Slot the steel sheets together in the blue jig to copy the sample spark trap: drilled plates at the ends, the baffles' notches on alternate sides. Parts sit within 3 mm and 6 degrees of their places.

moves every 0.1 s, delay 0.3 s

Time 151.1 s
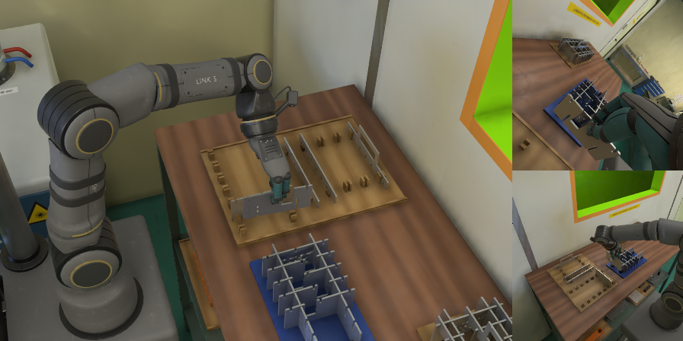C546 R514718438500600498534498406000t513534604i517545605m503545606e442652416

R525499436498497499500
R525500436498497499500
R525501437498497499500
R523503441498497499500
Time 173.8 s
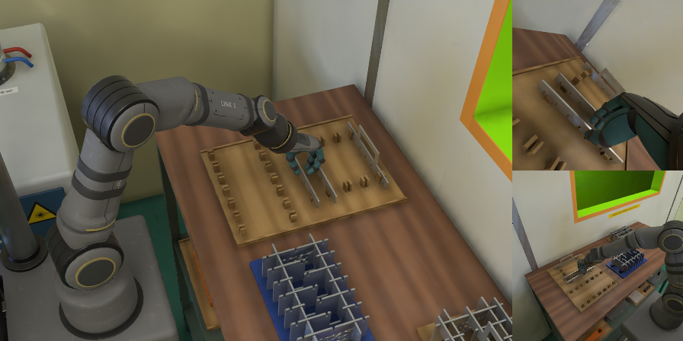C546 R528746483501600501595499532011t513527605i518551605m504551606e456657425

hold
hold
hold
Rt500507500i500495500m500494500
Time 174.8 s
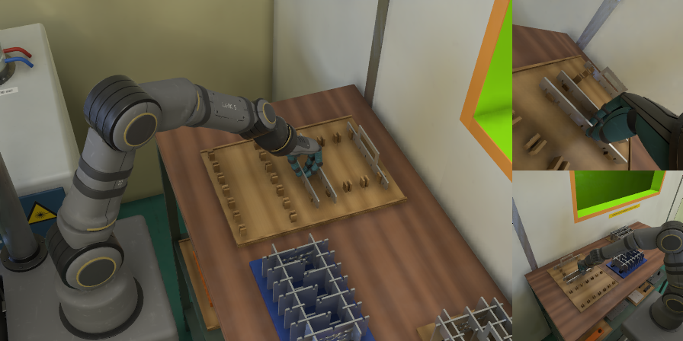C546 R528747484501600501595498533001t513532605i518547605m504546606e457657426

R501498499t501514495i499495497m500496498
R501493499
R500487499t501511496
R500481499i500493497
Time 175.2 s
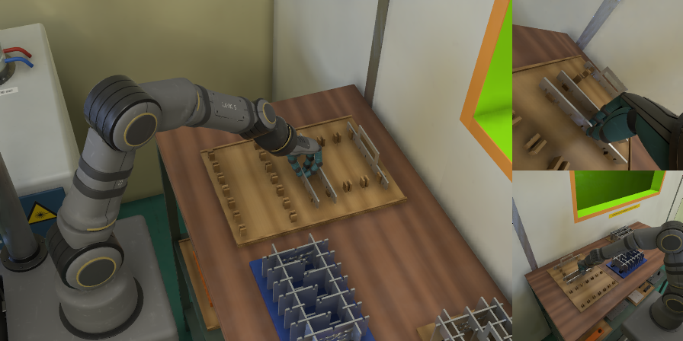C546 R528748484501600501595499533000t513534604i518546605m503546605e457657426

R500477500m501495498
R500476500
R501478499
R500483500
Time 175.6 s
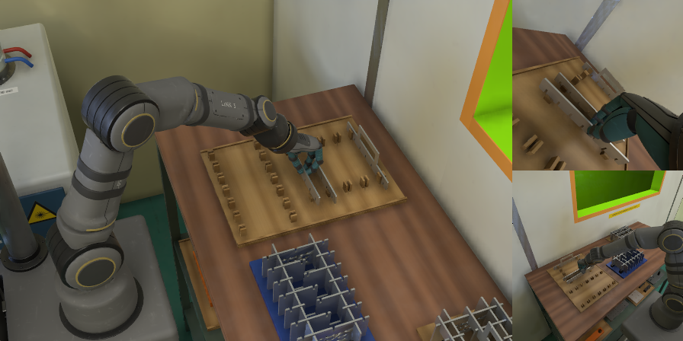C546 R528745483501600501595498533000t512535604i517546605m503546606e456657425

hold
hold
hold
hold
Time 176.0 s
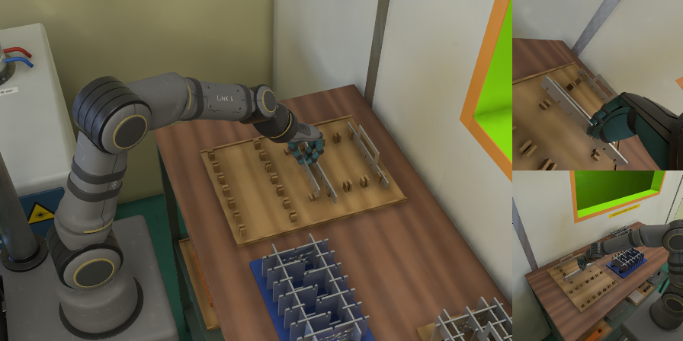C546 R528738483501600501595498533000t513534604i518546605m504545605e453656423

hold
R501490498
R500482495
R499472485
R497469473
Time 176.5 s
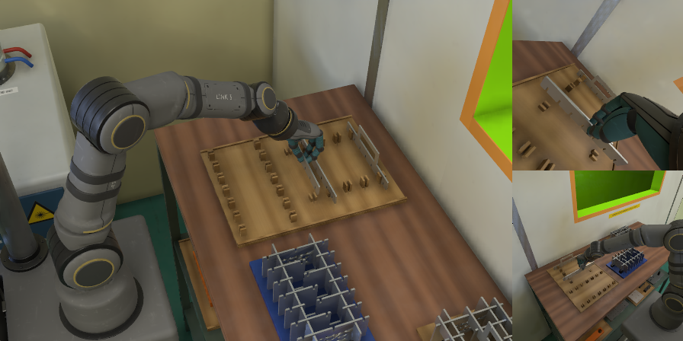C546 R528737484501600501595498533000t513534604i518546605m504545605e453655423

R495472457
R493478444501499499500
R492487434
R491493429
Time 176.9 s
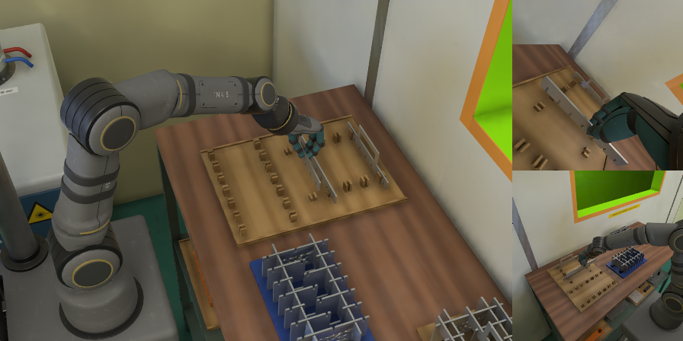C546 R527729479502600501595498532000t513534604i518546605m504545605e447653418

R491497427
R491499427500500499500
R491499427500499499500
R491500428500499499500
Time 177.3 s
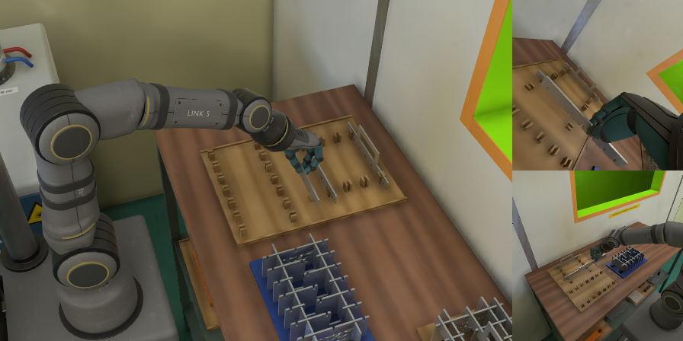C546 R525725462503600502594497533000t513534604i518546605m504545605e436652414

R491499427500499499500
R491500428500499499500e478505484
R491500427
R491501428500499499500
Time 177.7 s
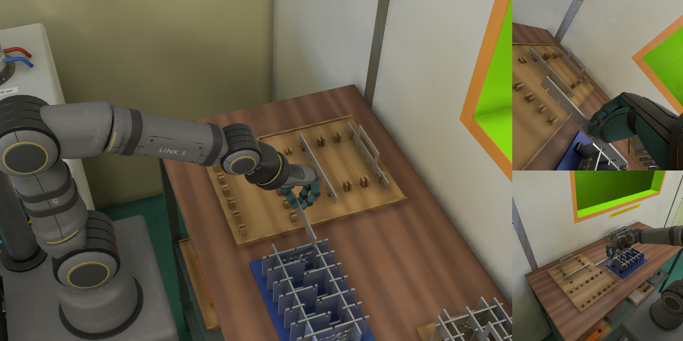C546 R522725437504600502594496534000t513534604i518546605m504545605e424653406

R491503433
R492505440
R494509452
R496512465500500500500
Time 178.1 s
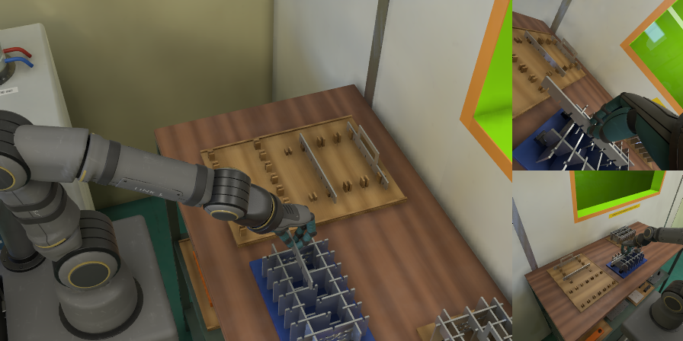C546 R519725418505600503594494534000t513534604i518546605m504545605e420654403

R499510479
hold
hold
hold
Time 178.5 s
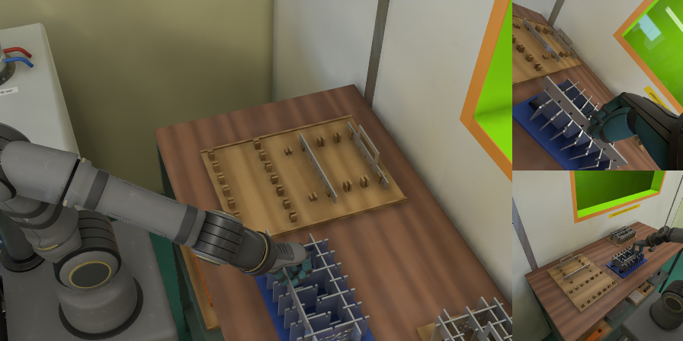C546 R517727402506600503594494535000t513534604i518546605m504545605e418655399

hold
hold
Rt502510496
R500500500
R501500500
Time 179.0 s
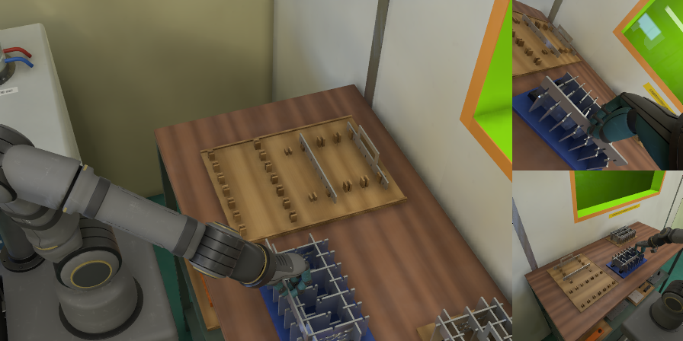C546 R516729399506600503594494535000t513534604i518546605m504545605e419654399

hold
R501500500
hold
hold
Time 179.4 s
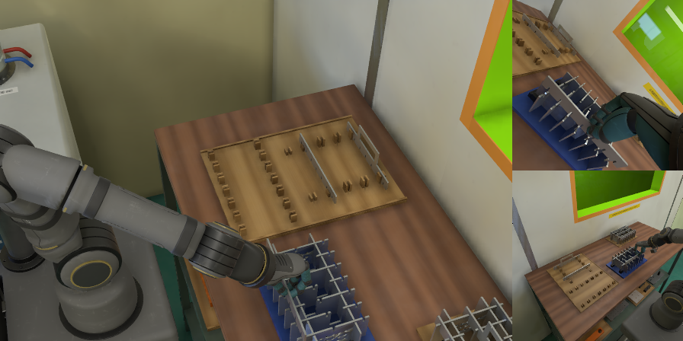C546 R516729399506600503594494535000t513534604i518546605m504545605e419654399

R501500500500499500500
hold
R501501500500498499500
R500501500500498499500
R500501500500498499500
R500501500500498500500
R501503500500498500500
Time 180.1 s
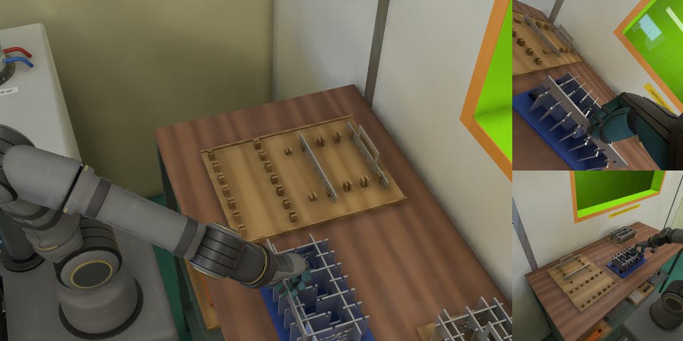C546 R517729399506600503593493536000t513534604i518546605m504545605e419654398

R501505500
R501506500
R501507500
R501506501
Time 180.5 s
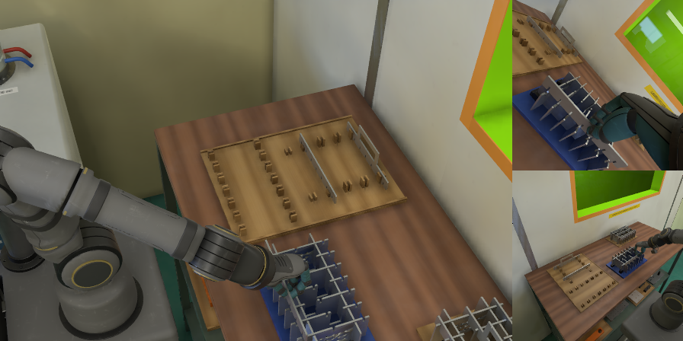C546 R516730399506600503592493538000t513534604i518546605m504545605e420655398

R501506501
R500504500
hold
hold
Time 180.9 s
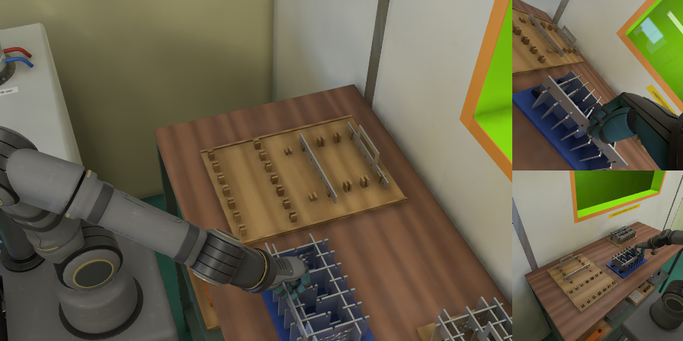C546 R517732399507600503592493538000t513534604i518546605m504545605e421654397

R501500500
hold
hold
R501503500
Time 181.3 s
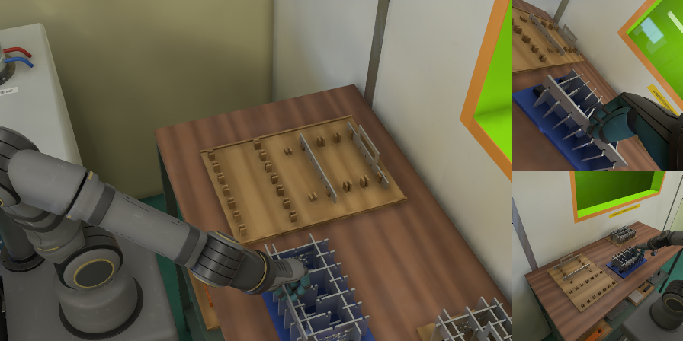C546 R516733399507600503592493538000t513534604i518546605m504545605e421654397

R501506500500500501500
R501509500
R501509500
R501507500500500501500
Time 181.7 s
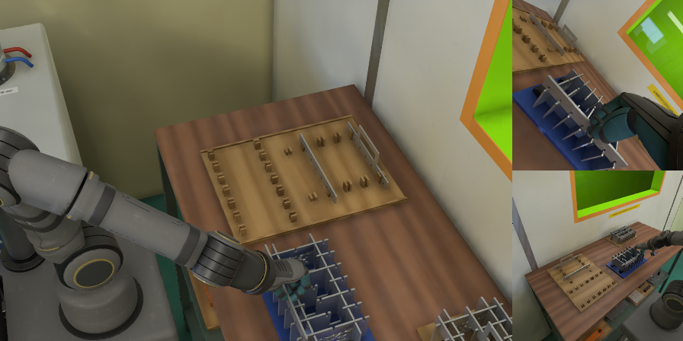C546 R516733399507600503592493538000t513534604i518546605m504545605e421654397

hold
hold
hold
Rt500508497i500496498
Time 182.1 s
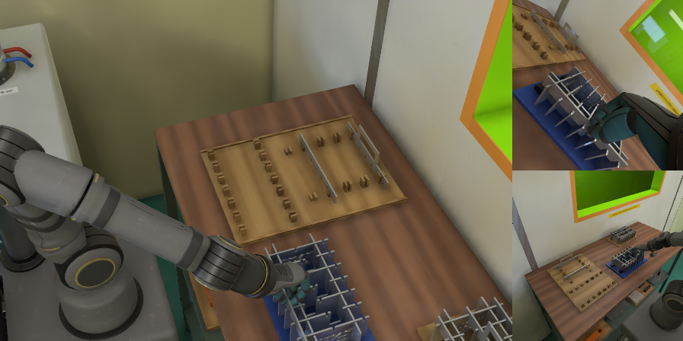C546 R517736399505600503592494538000t513534604i518545605m504545605e423654397

Rt500503499i500498499m500499499
Rt500499500i500501500m500501500
Rt500499500i500501500m500502500
Rt500498500i500502500m500503500
Rt500498500i500503500m500503500
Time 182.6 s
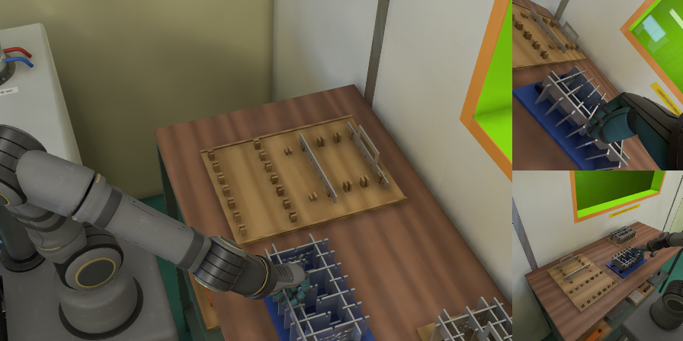C546 R517736399505600503592494538000t513534604i518546605m504545605e423654397

hold
Rm500503501
R501499500m500503501
R501492500i500501500m500504501
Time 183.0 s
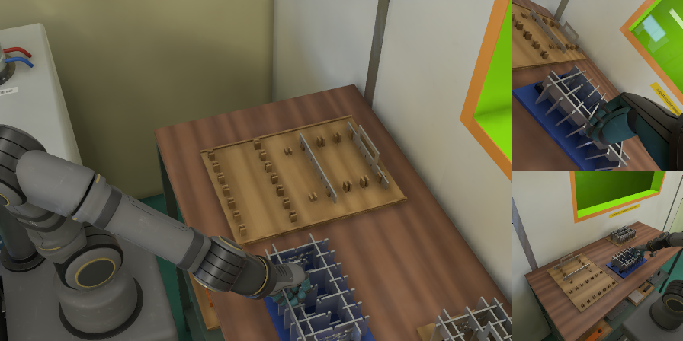C546 R516736399505600503592494538003t513531605i518548605m504546604e423654397

R501483502
R504476513
R507475527t500499500i500499500m500500501
R511480544500501501500m500499500
